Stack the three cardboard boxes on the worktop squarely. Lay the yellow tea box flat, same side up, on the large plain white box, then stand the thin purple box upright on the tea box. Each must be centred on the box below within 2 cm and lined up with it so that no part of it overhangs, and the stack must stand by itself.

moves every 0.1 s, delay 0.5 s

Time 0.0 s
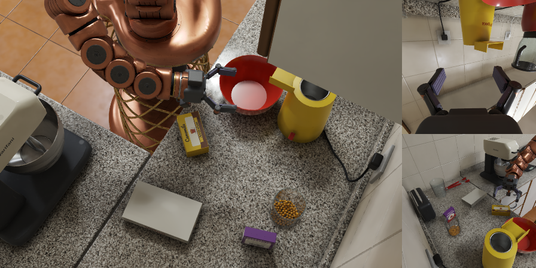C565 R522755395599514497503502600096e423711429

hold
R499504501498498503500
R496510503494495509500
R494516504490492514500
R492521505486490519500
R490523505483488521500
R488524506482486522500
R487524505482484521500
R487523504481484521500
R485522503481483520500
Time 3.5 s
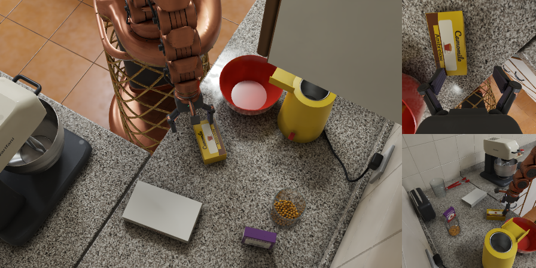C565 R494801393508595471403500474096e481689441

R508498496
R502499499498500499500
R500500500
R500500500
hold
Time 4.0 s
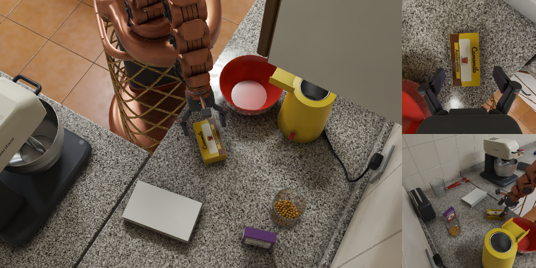C565 R504799388513587452404500473096e488691446

R500504498
R502511496
R502516494
R502518494500499500483
R502515494
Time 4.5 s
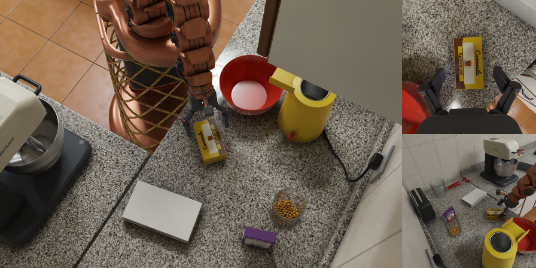C565 R504799388514586450404500473096e488691446

R502511495
R501507497
hold
hold
R499500500500500500483
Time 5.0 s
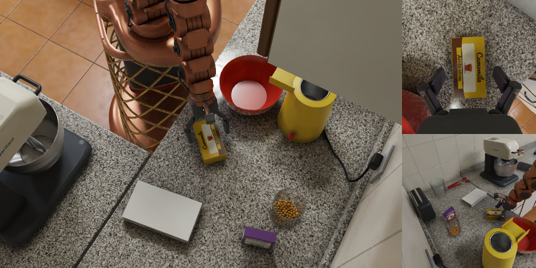C565 R505806385514586450404500472093e491697439

R499500500
hold
hold
hold
hold
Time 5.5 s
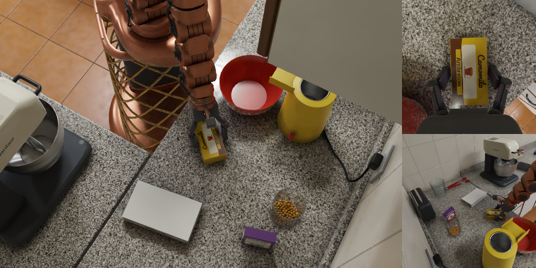C565 R506808384514586450404500472076e491698437

R500488499500500500497
R499475497500499500500
R494467489500494500500
R488468480500488500500
R482473471500484500500
R479482467500482500500
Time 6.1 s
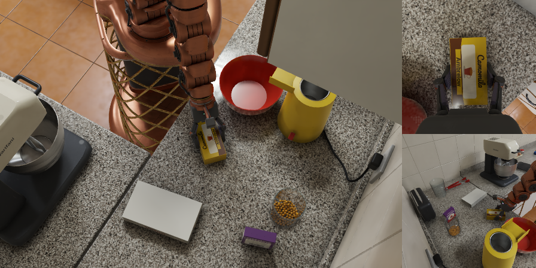C565 R506808384514586450404500472064e491697438

R477491464500482500500
R477495463499482499500
R477499464500482500500
R477500463499482500500
R478499463499482500500
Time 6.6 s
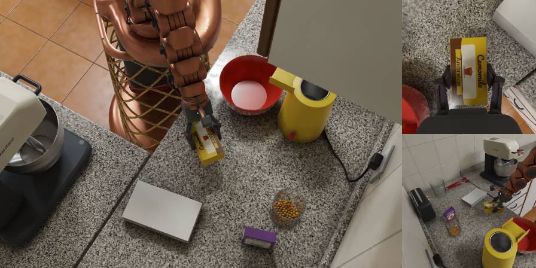C565 R500793375523586454410500455064e468690434

R477502465500483500500
R479503467500484500500e485524476
R481503469499485501500
R483503470499486501500
R484503471499486500500
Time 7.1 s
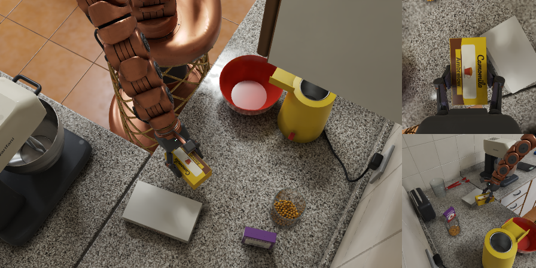C565 R488791356537586464430500428064e440701418

R487503474499487500500
R492502479499490501500e513502471
R497500485499494501500e507495477
R500502494
R504500498
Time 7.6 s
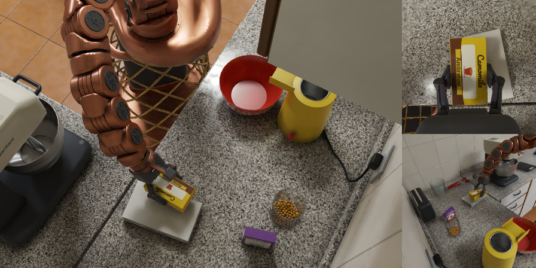C565 R476793340546586476453501412064e437714406

R503498500
R501499500
R500500500500499500500
R500504501
R501509501
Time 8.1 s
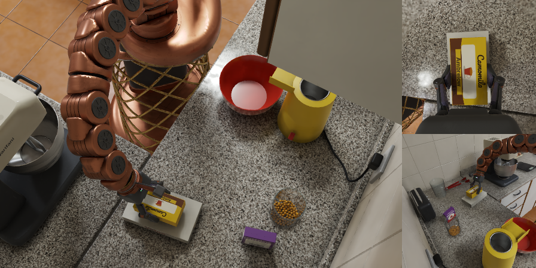C565 R472795332548586482465500406064e441715398

R500509500
R500508500
R500506500
R500505500500500500528
hold
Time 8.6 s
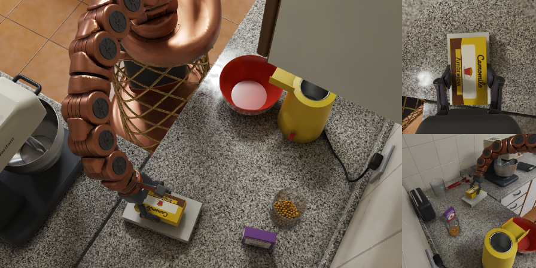C565 R473796332548586482465500406064e441716397

hold
hold
hold
hold
hold
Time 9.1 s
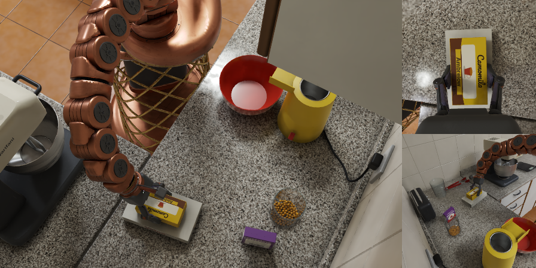C565 R473799332549586482465500406068e440718397

hold
R497488501
R495475502
R501464500500499500500
R513461496500499499500
R530470490499498498500
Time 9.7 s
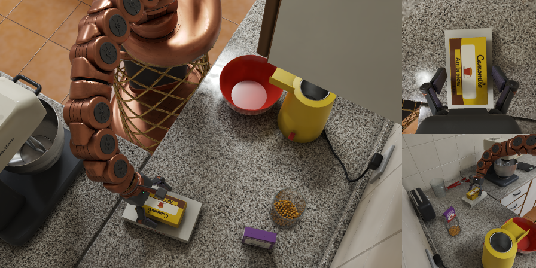C565 R473799332548586482465500406092e440718397

R542482486499497496470
R551492483499496496500
R552495482498496496500
R551497481498496496500
R551499482499496495500
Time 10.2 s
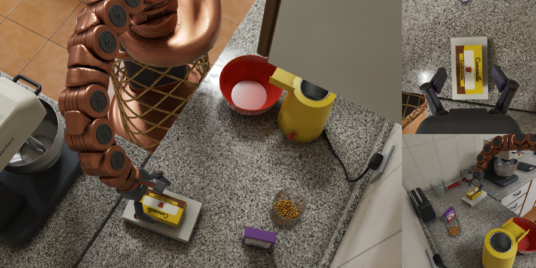C565 R475784331549585482466500406092e444710398

R552501483498497495500
R551504483498497495500
R547506483498497495500
R543510485499497496500
R534510489499498497500
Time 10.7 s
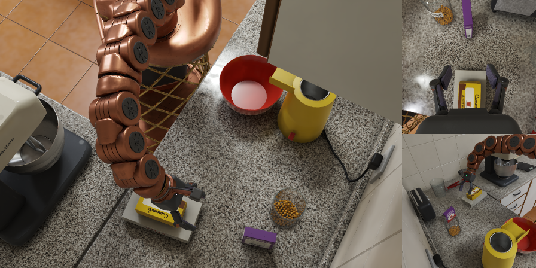C565 R501780323556581485473500404064e464716389

R525511492499499497500
R512507495
R504503498499500499500
hold
hold
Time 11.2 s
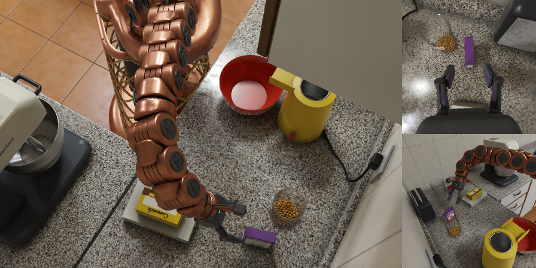C565 R526783315562577487479500402062e480728381

hold
hold
R502506499
R506513498500501500500
R508518498500502500500
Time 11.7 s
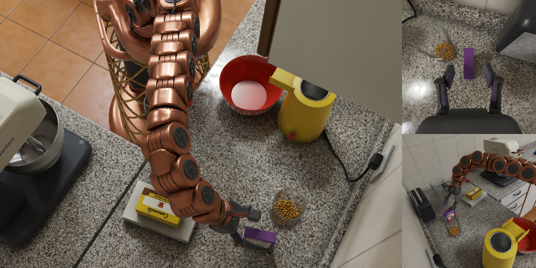C565 R531786313564576487480500402062e482731380

R509518499
R508518499500501499500
R508517498500501500477
R506513499500501500500
R505510500
hold
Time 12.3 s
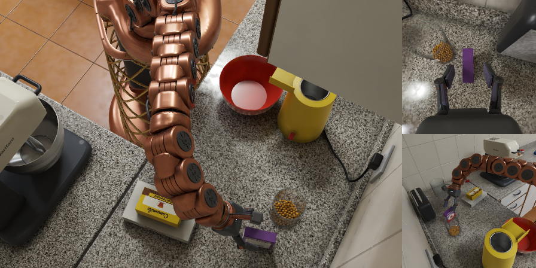C565 R533791313564576486479500402062e484734379

R500502500
R500500500500500500481
hold
hold
hold
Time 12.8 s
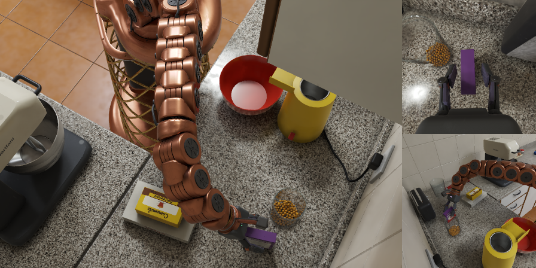C565 R537798312564575485478500403045e486738378

hold
hold
R499487500500500500497
R497473501
R488460504500501500500
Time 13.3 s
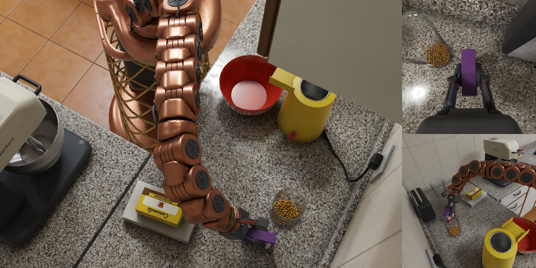C565 R537798312564575485478500403024e486738378

R479457507500502500500
R465461511500503500500e475466516
R455471513500503500500
R449479515500503500500
R446487517500503500500
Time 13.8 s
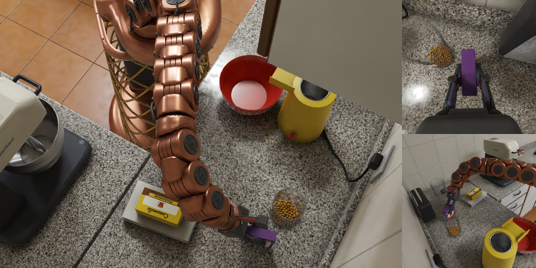C565 R535789313564575485477500403024e484731380

R446492518501502500500
R445493518501502500500
R445495516500503501500
R445497517500503501500
R448500516501503500500
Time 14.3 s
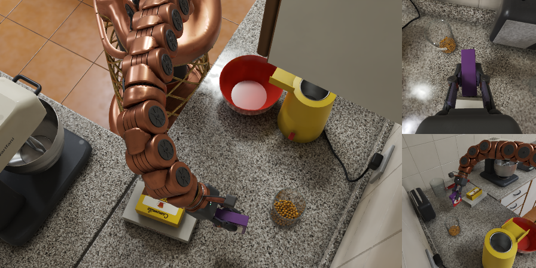C565 R512775320563575481471499404024e466715390

R453502514501502500500
R464505511
R475504508500501501500
R486502504
hold
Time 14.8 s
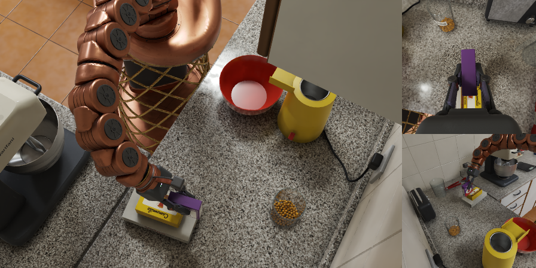C565 R485773329562575477466500406024e443709400

hold
hold
R499504500
R499509499
R499510499
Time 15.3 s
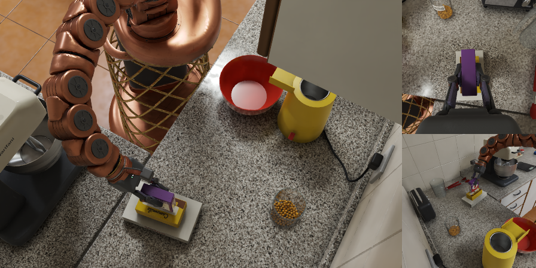C565 R473774332562575477465500406024e434709404

R500508500
R500506501
R500505500501500500537
hold
hold
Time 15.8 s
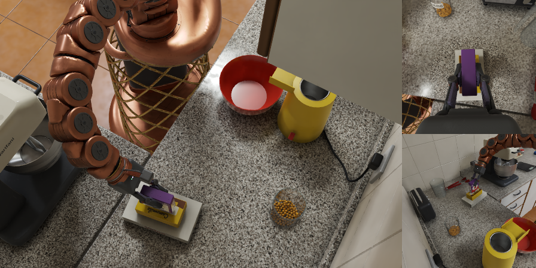C565 R473777332562575477465500406024e434711403

hold
hold
hold
hold
hold
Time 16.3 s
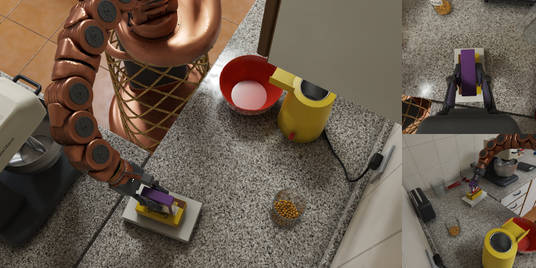C565 R473779332562575477465501406036e434712402

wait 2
R495489502
R489477504
R482465507
R479460508
R479458509
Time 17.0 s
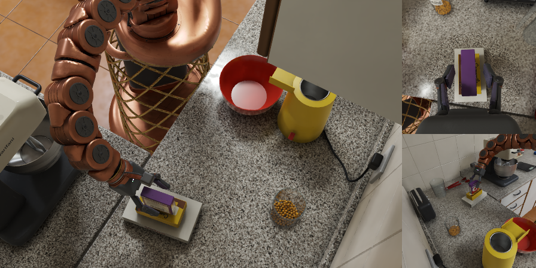C565 R473779332562575477465501406061e434712402

R481462507500500500500
R485469506
R489478505
R494489503
hold
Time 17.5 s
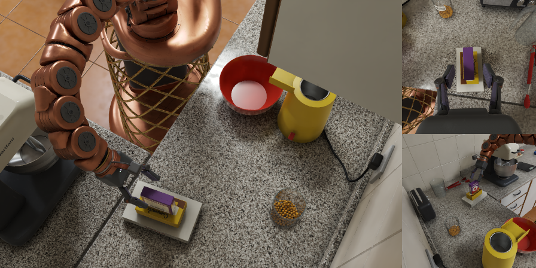C565 R465764335561575477464500407061e430703408

hold
hold
hold
hold
hold
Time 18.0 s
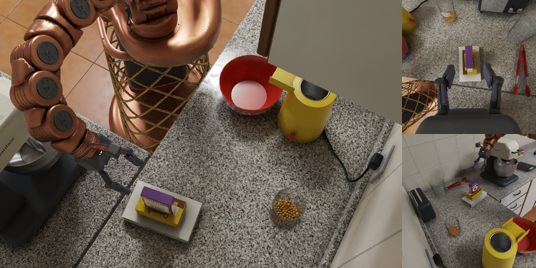C565 R459752337561575476464500407061e429699410

hold
hold
hold
hold
hold
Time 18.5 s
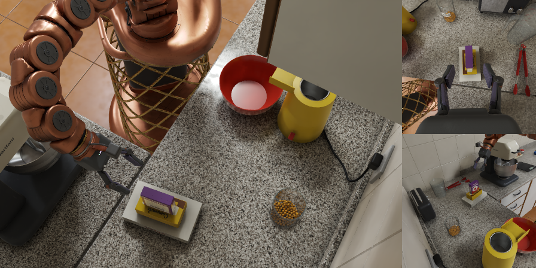C565 R459752337561575477464500407061e429699410

hold
hold
hold
hold
hold
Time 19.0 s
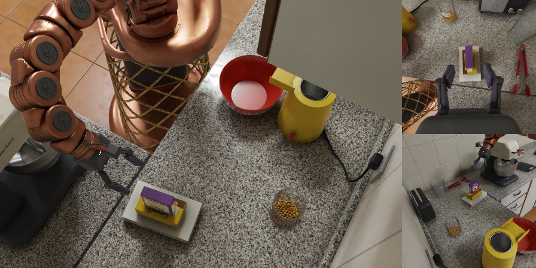C565 R459752337561575477464500407061e429699410

done
